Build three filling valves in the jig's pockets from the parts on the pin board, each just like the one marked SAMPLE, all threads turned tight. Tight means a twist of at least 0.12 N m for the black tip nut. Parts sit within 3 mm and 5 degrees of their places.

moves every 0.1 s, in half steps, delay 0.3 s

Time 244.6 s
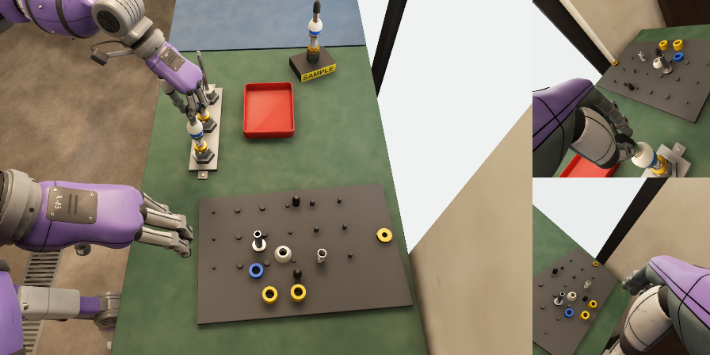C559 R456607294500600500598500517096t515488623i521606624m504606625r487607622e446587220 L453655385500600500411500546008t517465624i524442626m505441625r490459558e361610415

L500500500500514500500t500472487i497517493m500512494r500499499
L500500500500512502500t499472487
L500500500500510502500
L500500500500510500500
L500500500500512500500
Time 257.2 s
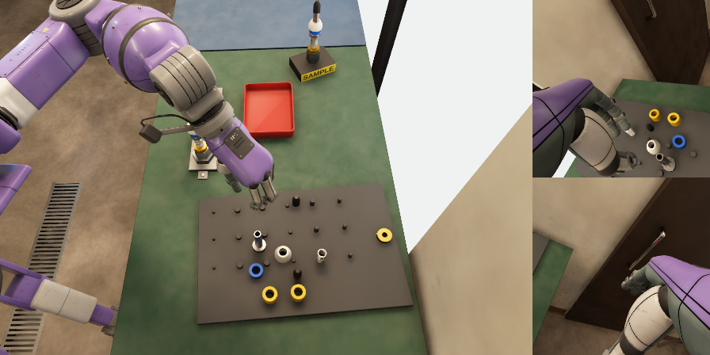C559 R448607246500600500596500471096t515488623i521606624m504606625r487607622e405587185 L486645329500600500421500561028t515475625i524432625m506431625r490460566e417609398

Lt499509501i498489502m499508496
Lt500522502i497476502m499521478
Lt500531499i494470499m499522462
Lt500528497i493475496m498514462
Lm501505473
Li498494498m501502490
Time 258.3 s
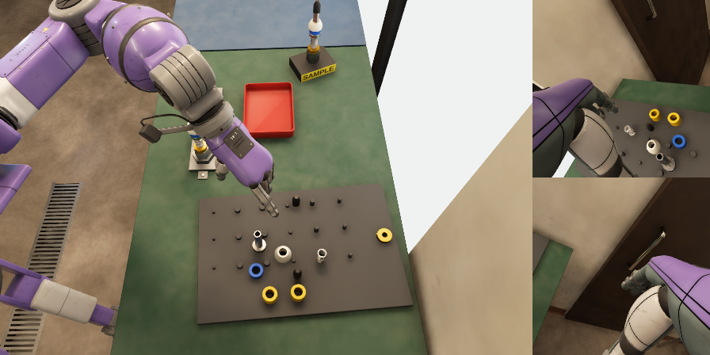C559 R448607246500600500596500471096t515488623i521606624m504606625r487607622e406587185 L486645329500600500421500561071t515512623i516395624m506457576r490460566e417609398

L551518503493474505500t500486496i500514494
L566532505491468506500t500489492i500511487
L570544506491466506500t500489484i501511486
L570550506490464504500t501491486i501506491
L570552506490464502500t500495491i501503495
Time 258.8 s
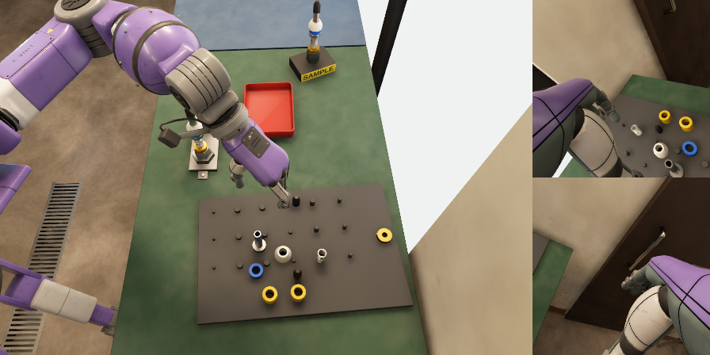C559 R448607246500600500596500471096t515488623i521606624m504606625r487607622e406587185 L496649329497600495412500547042t515493621i515416618m506456574r490460566e422608395

L572552506488464502500t500496496i500502499
L570548506488466502500t500498501i500502499e537502469
L570548506490464500500t500500499i500501500
L570548504489464498500t500499499
L568550505490464500500
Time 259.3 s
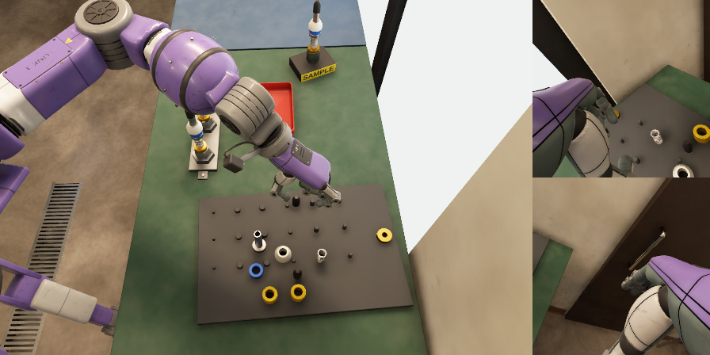C559 R448607246500600500596500471096t515488623i521606624m504606625r487607622e406587185 L513660331496599485402499520028t516483607i516424608m506456574r490460566e430609389

L568546507489464498500
L570546506489464498500t500499500
L570548504489464496500
L570550504489464496500e539522443
L568550505489466496500e536526439
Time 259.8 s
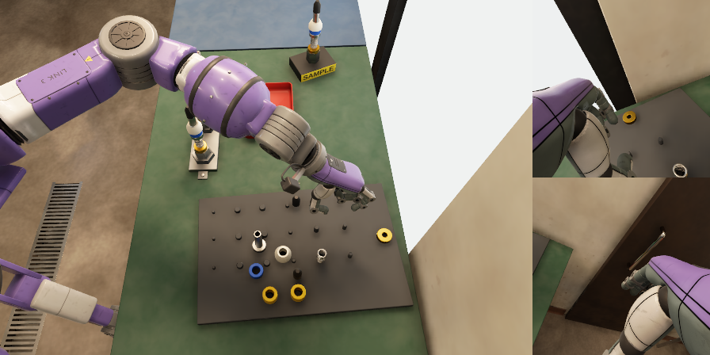C559 R448607246500600500596500471096t515488623i521606624m504606625r487607622e405586185 L531673332502597475401500488027t516482606i516424608m506456574r490460566e440612379

L568550505489466494500e539534431
L556546505491470495500
L543536503495476495500
L527524502497484496500
L514512502
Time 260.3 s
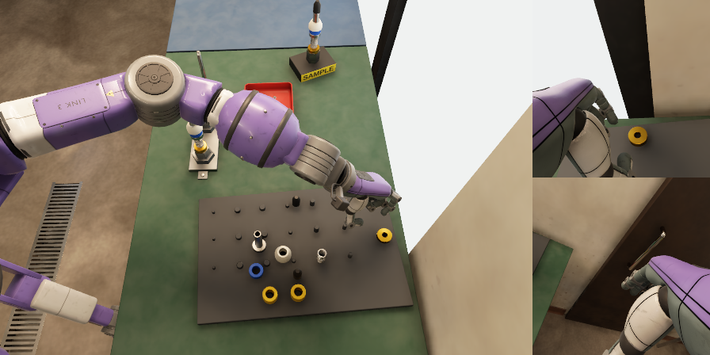C559 R448607246500600500596500471096t515488623i521606624m504606625r487607622e406587185 L549686333514594468409499459026t516481606i516424608m506456574r490460566e450620364

L506506501
L504504499500498500500
L502500500
hold
hold
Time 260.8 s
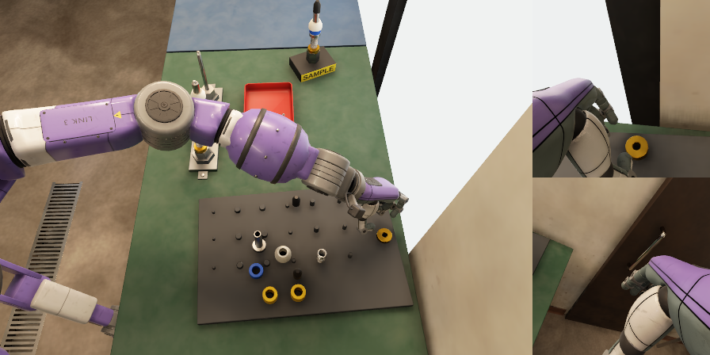C559 R448607246500600500596500471096t515488623i521606624m504606625r487607622e406587185 L554690333518593468413500451026t516481606i516424608m506456574r490460566e453625355

L503508493
L509520482
L510532478
L509538482
L505536491
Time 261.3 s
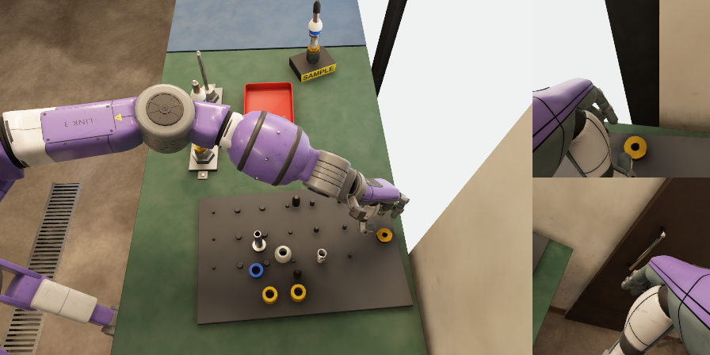C559 R448607246500600500596500471096t515488623i521606624m504606625r487607622e406587185 L555691332518593468414500450026t516481606i516424608m506456574r490460566e454625353

L501530496
L500518500500500498500
hold
hold
Li500501500
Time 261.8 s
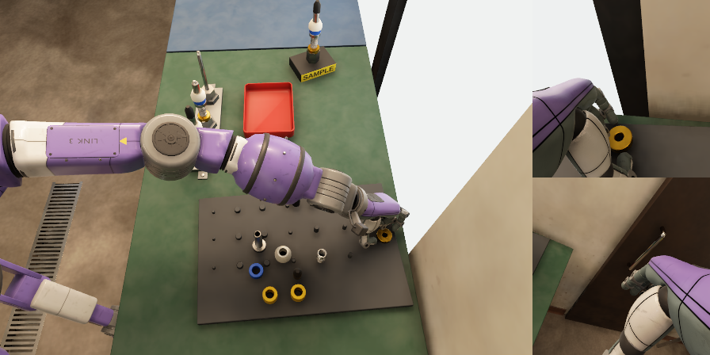C559 R448607246500600500596500471096t515488623i521606624m504606625r487607622e406587185 L556700329518593468413500450026t516481606i516424608m506456574r490460566e455632344

Lt501495500i501505500
hold
Li501505500
Li500505500
Li500505500
Lt500498500i500505500
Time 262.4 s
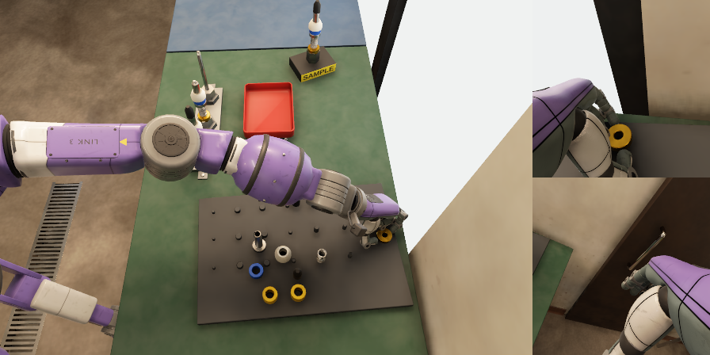C559 R448607246500600500596500471096t515488623i521606624m504606625r487607622e406587185 L556700329519593468413500450020t517478606i517429608m506456574r490460566e455633344

Lt500501500i500501500
Lt500499499i501502499m500500499r500500499
Lt500498499m501500497r500500497
Lt500496499i500504498
Li500504499m500500497r500500497
Lm500500497r500500497
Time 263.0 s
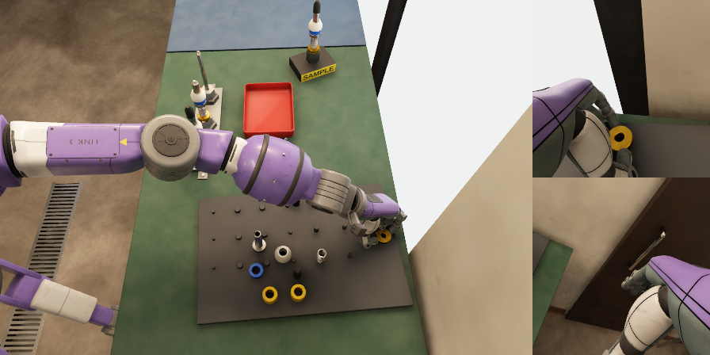C559 R448607246500600500596500471096t515488623i521606624m504606625r487607622e406587185 L556700329519593468413500450018t517477606i517433608m506456574r490460566e455633344

L502498500m500500497
L502496500m500500497r500499498
L498486502500502500500
L491474510500506500500
L480458524500514500500m500500499r500499499
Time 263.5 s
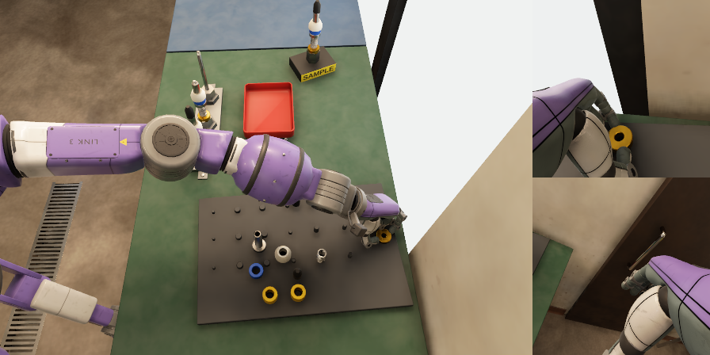C559 R448607246500600500596500471096t515488623i521606624m504606625r487607622e406587185 L556700329519593468413500450016t517475606i517433608m506456569r490460561e455633344

L464448539500524500500
L453438548500532500500e463454606
L448436553500536500500
L448438553498536502500
L446440554498536502500
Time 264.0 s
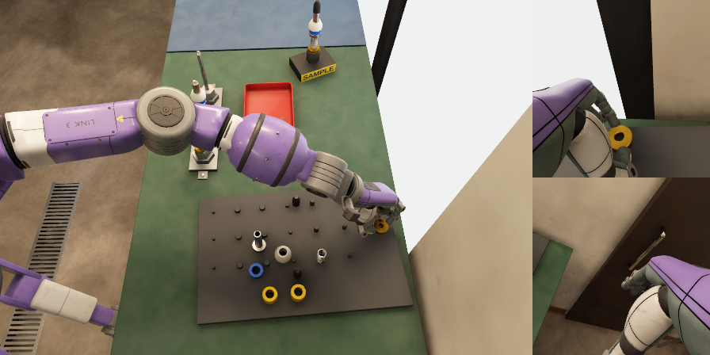C559 R448607246500600500596500471096t515488623i521606624m504606625r487607622e406587185 L552692333516593466409501458015t517475606i517433608m506456566r490458559e452627357

L448438553500538500500
L448438553500538500500
L447438556498538500500
L447438556498538502500
L447440556500538502500
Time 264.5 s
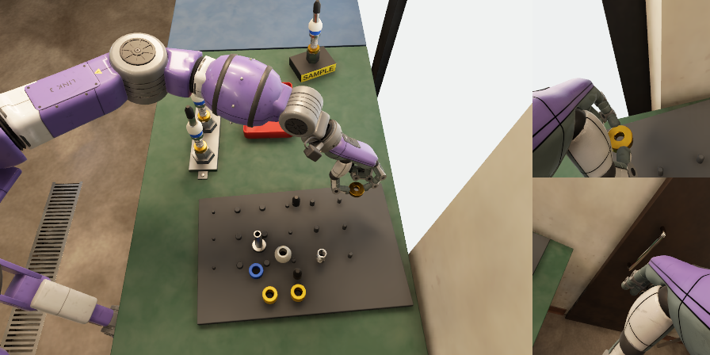C559 R448607246500600500596500471096t515488623i521606624m504606625r487607622e405587185 L538676347504593463401500489015t517475607i517433608m506456566r490458559e440619379

L448444553500538500500
L448452553498536500500
L448460553498536500500
L455474546500534500500
L462486539500528500500
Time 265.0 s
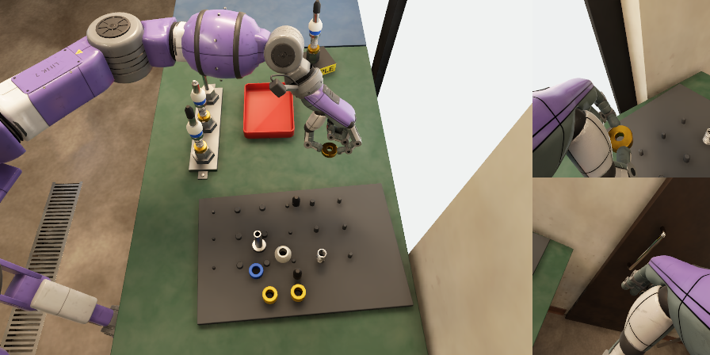C559 R448607246500600500596500471096t515488623i521606624m504606625r487607622e405587185 L524661361492593464402500522015t517475606i517433608m506456566r490458559e431616388

L477496522500518502500
L491500510
hold
hold
B500500502
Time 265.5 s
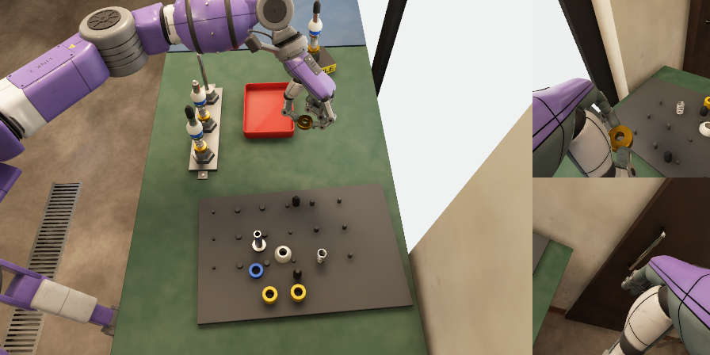C559 R448607246500600500596500471096t515488623i521606624m504606625r487607622e405587185 L513655372483593467411500546015t517475606i517433608m506456566r490458559e429615390

B500500510
B500500525
B500500541
L498500502 B500500554
B500500564
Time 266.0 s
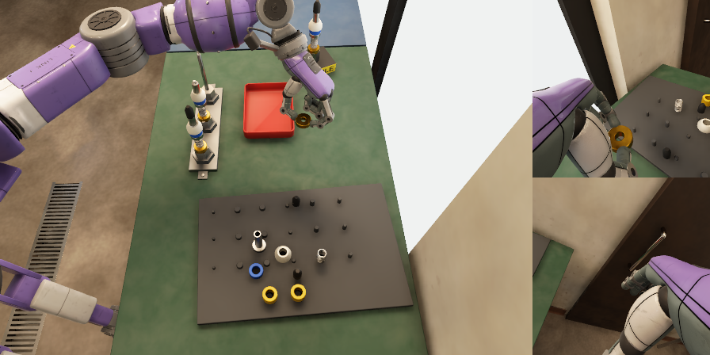C559 R449607247500600500596500472096t515488623i521606624m504606625r487607622e406586186 L512655374483593467411500546015t517475606i517433608m506456566r490458559e428615390

B500500571
B500500575
B500500574
B500500567
B500500560
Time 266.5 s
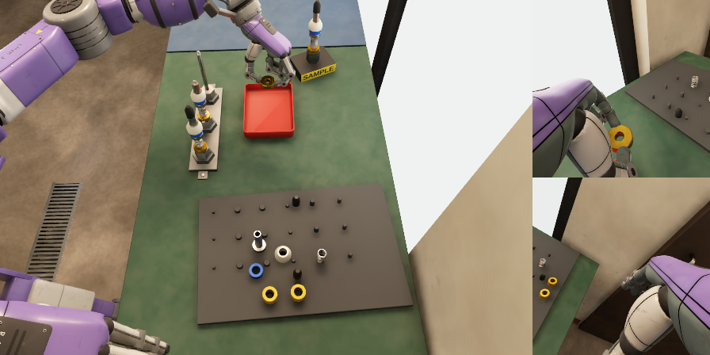C559 R455607266500600500600500492096t515488623i521606624m504606625r487607622e425586198 L492655404490593464404500528015t517475606i517433608m506456566r490458559e406615403

B500500548
B500500535
B500500519
hold
hold
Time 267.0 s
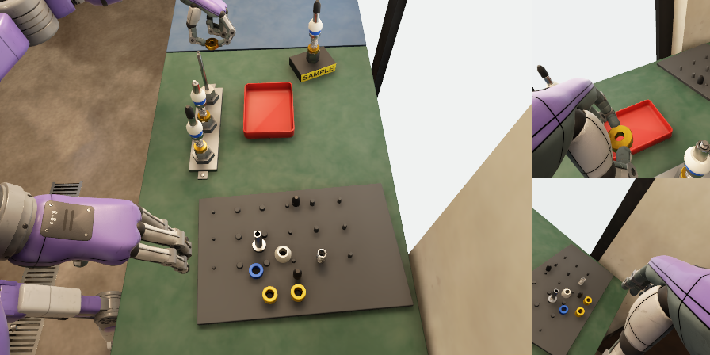C559 R456607291500600500599500515096t515488623i521606624m504606625r487607622e444586218 L461655433498593463400500504015t517475606i517433608m506456566r490458559e378615413

hold
hold
hold
L497500494
L494500489
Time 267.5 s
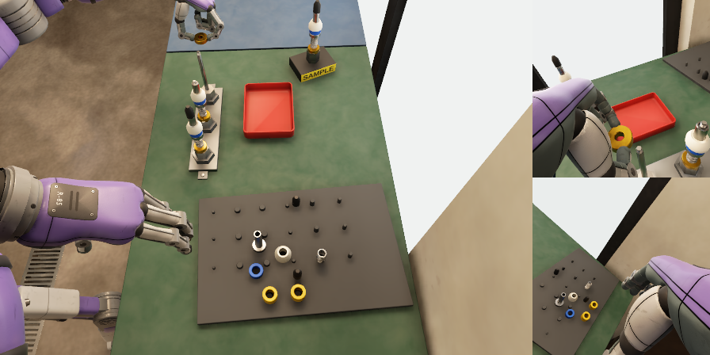C559 R456607294500600500598500518096t515488623i521606624m504606625r487607622e446586221 L456655437499593463400500501015t517475606i517433608m506456566r490458559e374615414

L491504483
L491506481
L493510483
L496510489
L497516492
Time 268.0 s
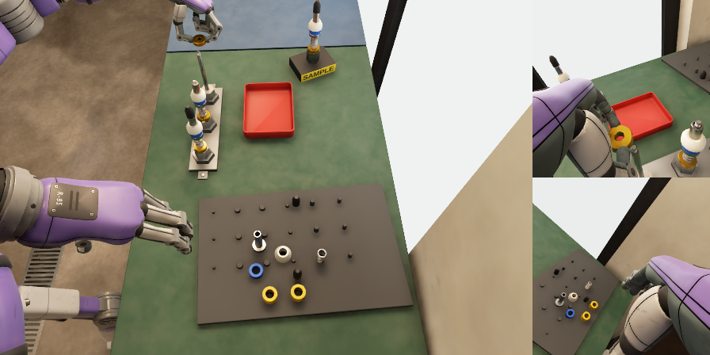C559 R456607294500600500598500518096t515488623i521606624m504606625r487607622e446587221 L455655435499593463400500501015t517475606i517433608m506456566r490458559e371615414

L498520498
L500522500
L500522500
L500530500
L500540500
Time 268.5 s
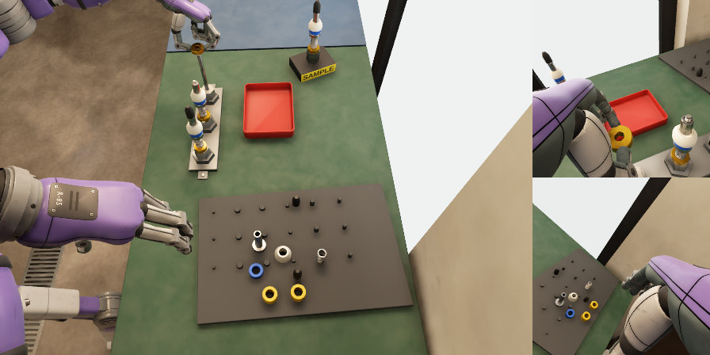C559 R456607294500600500598500518096t515488623i521606624m504606625r487607622e446587221 L454659432499593463400500501015t517475606i517433608m506456566r490458559e367616415

L500554500
L500568500
L500572500
L500574500
L500570500
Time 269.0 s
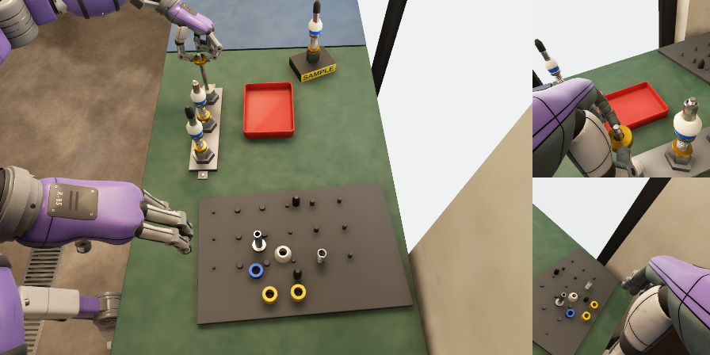C559 R456607294500600500598500518096t515488623i521606624m504606625r487607622e446586221 L454668432499593463400500501015t517475606i517433608m506456566r490458559e368618415

L500564500
L500546500
L500530500
hold
L500504500
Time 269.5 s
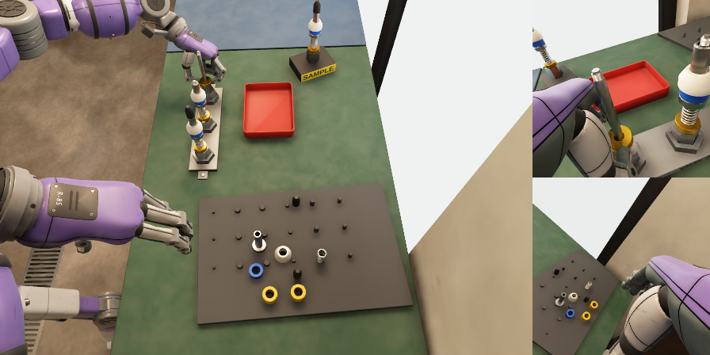C559 R456607294500600500598500518096t515488623i521606624m504606625r487607622e446587221 L454687432499593463400500501015t517475606i517433608m506456566r490458559e371625413

hold
hold
L500500500t500499500i501503499
Lt500500499i500501500
L500500500500498500500t500501500i500499500
L500496500t500502500i500498500
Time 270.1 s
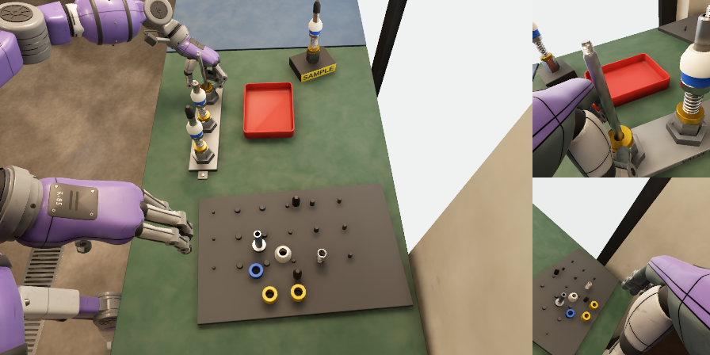C559 R456607294500600500598500518096t515488623i521606624m504606625r487607622e446586221 L454691432499593463400500501015t517475606i517433608m506456566r490458559e372626413

L500480500500500500500t500503500i500497500
L500458500500502500500t499503500i499497500e493478505
L500430500t499505500i499494499m500500503r500501503e489468508
L500410500m500500505r500501504
L500404500m500500506r500501505
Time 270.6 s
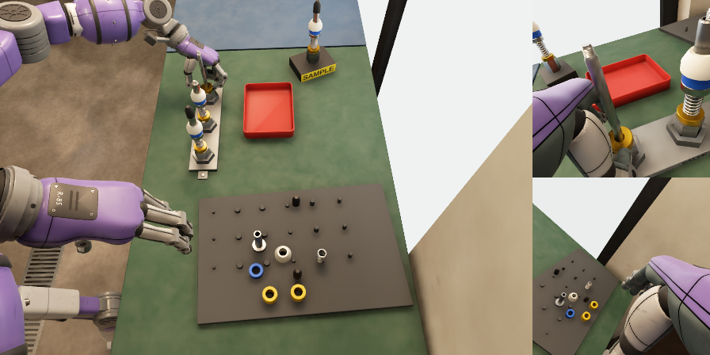C559 R456607294500600500598500518096t515488623i521606624m504606625r487607622e446587221 L454689432500593463400500501019t517477607i517430608m506456566r490458559e371626413

L500408500
L500426500m500500503r500501502
L500450500r500500502
L500476500
L500492500r500500501
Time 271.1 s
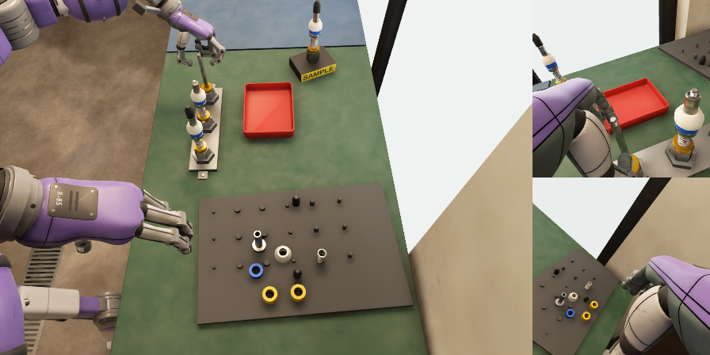C559 R456607294500600500598500518096t515488623i521606624m504606625r487607622e446586221 L454668432500593463400500501026t516482607i516425608m506456572r490459564e367618415

hold
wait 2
Lt500501504i499497506
Lt502509512i498488514
Lt502519517i499477516
Lt498526512i500475509
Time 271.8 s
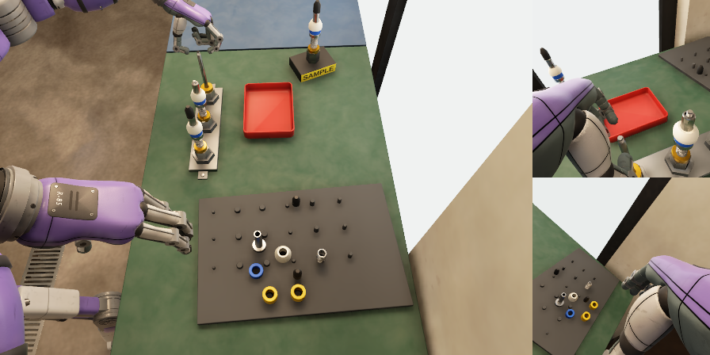C559 R456607294500600500598500518096t515488623i521606624m504606625r487607622e446586221 L454661432499593463400500501027t516482607i516424608m506456574r490460566e367616415

Lt498520505i501485502
Lt498511499i501494499
Lt499504499
hold
L502498498t500495501i500502501
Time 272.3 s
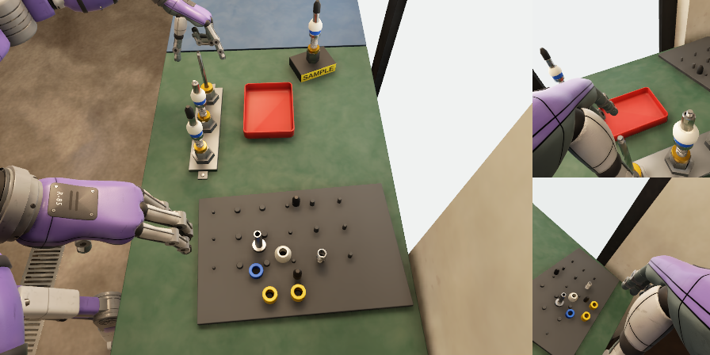C559 R456607294500600500598500518096t515488623i521606624m504606625r487607622e446586221 L454661432499593463400500501067t516508624i515396624m506456574r490460566e367616415

L508484486t500489501i500507501
L519468470t500486501i500512501
L535462443i500512500
L549464421i500510500
L559474405t500496499i500510500
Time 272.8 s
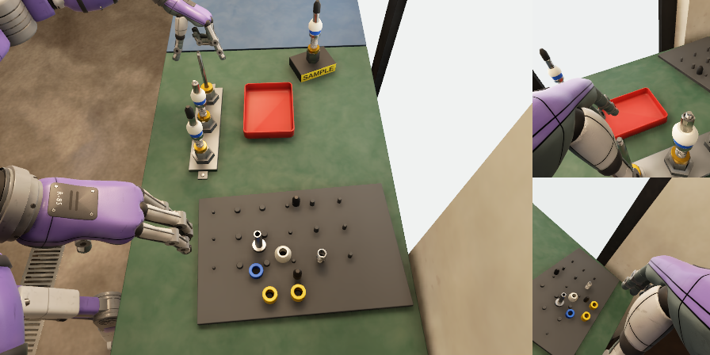C559 R456607295500600500598500518096t515488623i521606624m504606625r487607622e446586221 L454660431499593463400500501065t515508624i515400625m506456574r490460566e367616415

L561486403502500498500t500491500i500511500e524492496
L562500398t500489500i500511500
L561508403t500491500i500511500
L561520403t500492500i500505500
L561526403t500491500i500505500
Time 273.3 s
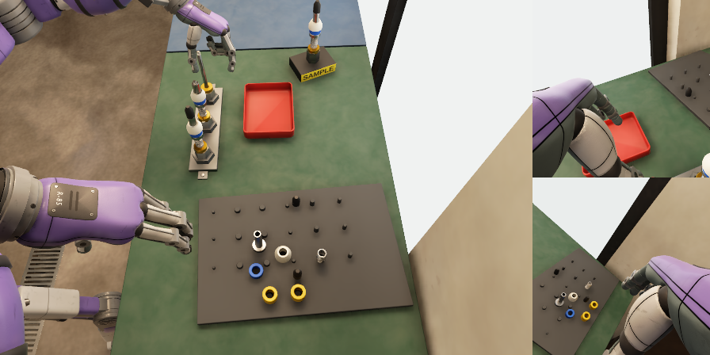C559 R456607294500600500598500518096t515488623i521606624m504606625r487607622e446587221 L467652411500593464400500501041t515493625i515418626m506456574r490460566e371615414

L559532405500498498500t500502499
L557536405t501494499i501511498m500500499r500500499e559506478
L559538405t500497500i499501500m500500501
L559536407502500498500i499499500m500500501
L559542405t500497500i499500500m500500501
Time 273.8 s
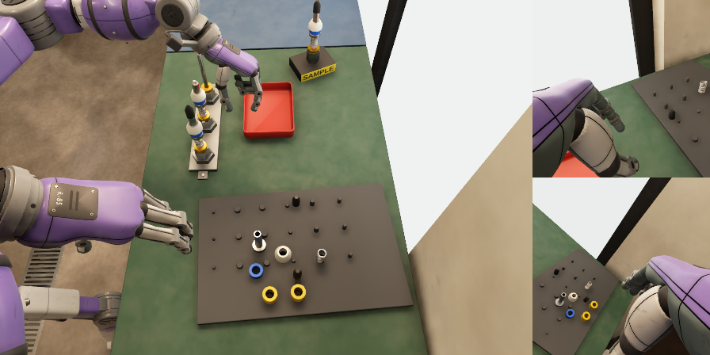C559 R456607294500600500598500518096t515488623i521606624m504606625r487607622e446586221 L483657385500593464400501501023t515481625i515429626m506456574r490460566e385617411

L557542405t500498500i500499500r500500501
L557542407e571512450
L559542407502498498500
L559540407
L557538405
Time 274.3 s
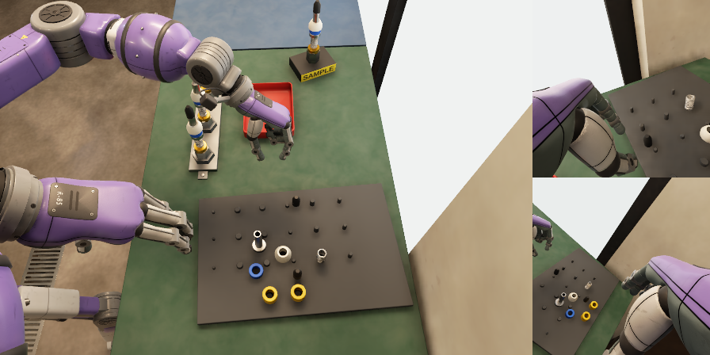C559 R456607294500600500598500518096t515488623i521606624m504606625r487607622e446586221 L500669358501593464400501501017t515476624i515432625m506456575r490460566e406621398

L556534409
L553528418e556512422
L542518436
L529508455502500498500
L516504473
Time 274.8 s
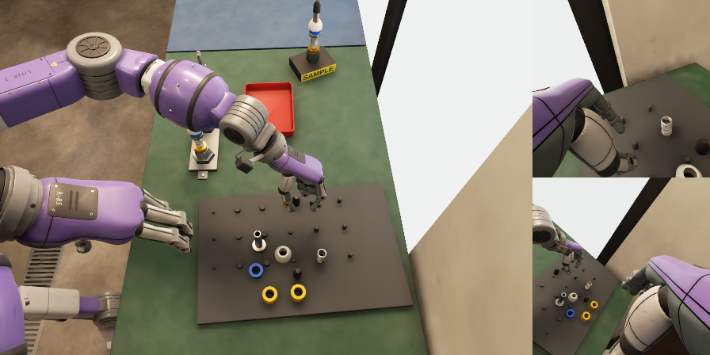C559 R456607294500600500598500518096t515488623i521606624m504606625r487607622e446587221 L515679334502594465400502500017t515476625i515431625m506456575r490460566e423625379

L508502486
hold
hold
hold
L502510486
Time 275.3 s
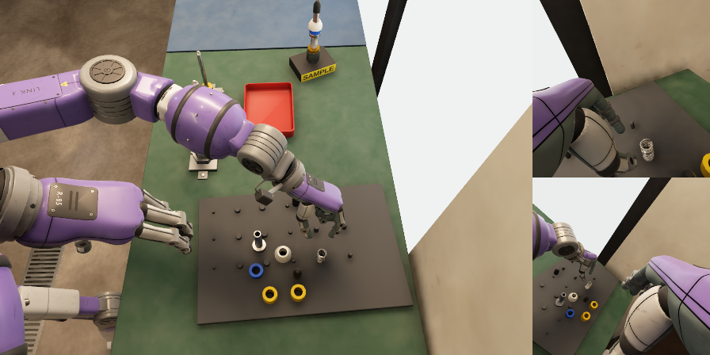C559 R456607294500600500598500518096t515488623i521606624m504606625r487607622e446587221 L521681325502594466400503500017t515476625i515431625m506456575r490460566e427626372

L503522469
L502534465
L502536475
L500532488
L499526496
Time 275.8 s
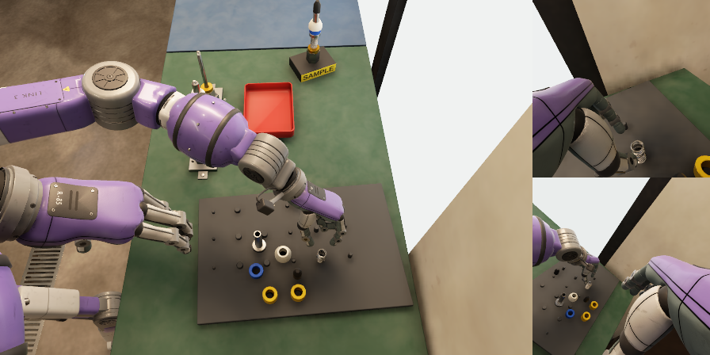C559 R456607294500600500598500518096t515488623i521606624m504606625r487607622e446587221 L521684321502594465400503500017t515476625i515431625m506456575r490460566e428627370

L500516500
hold
hold
hold
Lt500495500i500505500
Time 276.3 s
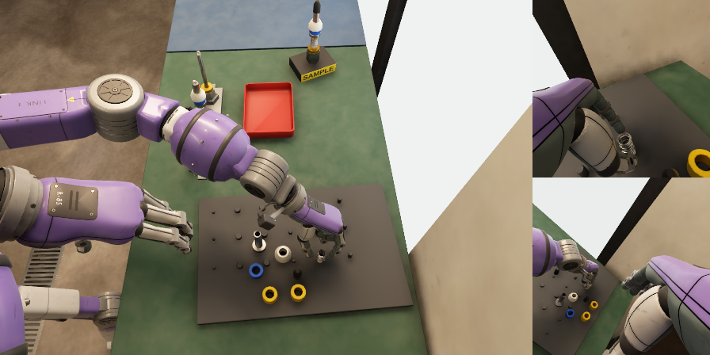C559 R456607294500600500598500518096t515488623i521606624m504606625r487607622e446587221 L521690318502594466400503500017t515476625i515431625m506456575r490460566e429631366

hold
Lt500495500i500505500
Lt499495500i500505500
Lt499496500i500505500
Lt500495500i501506500
Lt501497499i501504499r500500499
Lt501493497i501507497m500500497r500500497
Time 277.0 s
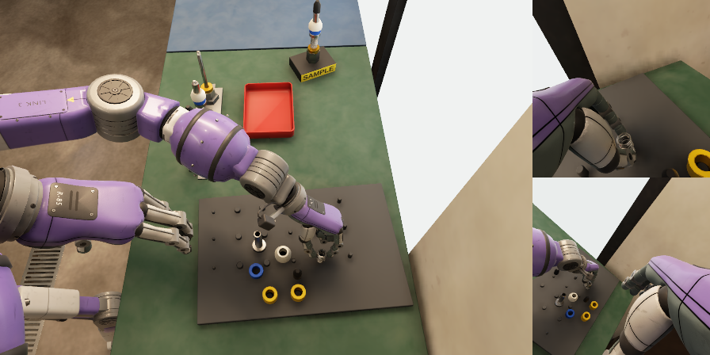C559 R456607294500600500598500518096t515488623i521606624m504606625r487607622e446587221 L521690318503594466400503500009t515470625i515437626m506456575r490460566e429631366

L500500500t501492497
L500496500t500491498i501508498m500500497r500500497
L500484500m500500497r500500497
L500466500m500500497
L500456502m500500497r500500497
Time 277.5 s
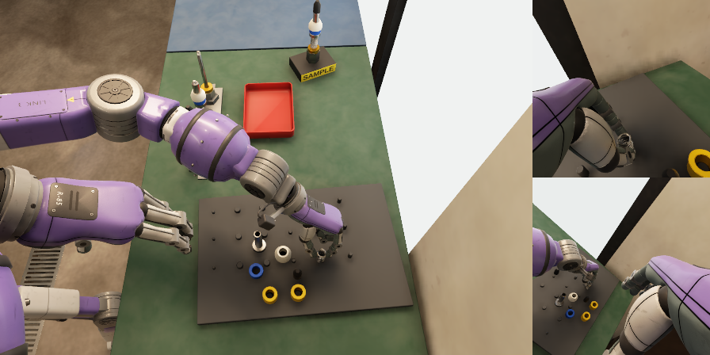C559 R456607294500600500598500518096t515488623i521606624m504606625r487607622e446587221 L521690318503594466400503500006t515469624i516439625m506456572r490460564e429631366

L499454504e500468512
L489460518m500500497r500499497
L478466538
L464474563
L455470581m500499498r500499499
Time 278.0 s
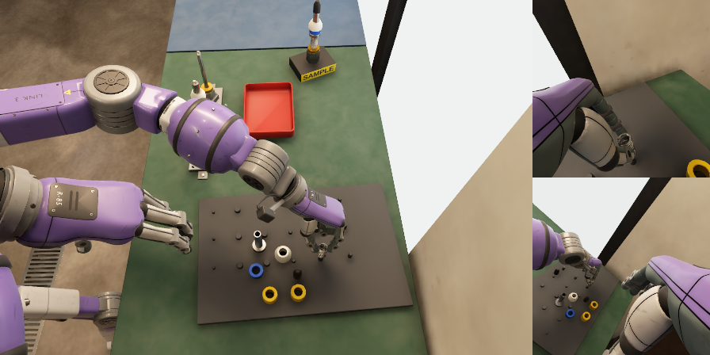C559 R456607294500600500598500518096t515488623i521606624m504606625r487607622e446586221 L521682319503594466400503500006t515468625i516439626m507456568r490460560e429627368

L447470596
L446472598e438480579
L447474596
L447472596
L445474595500500502500
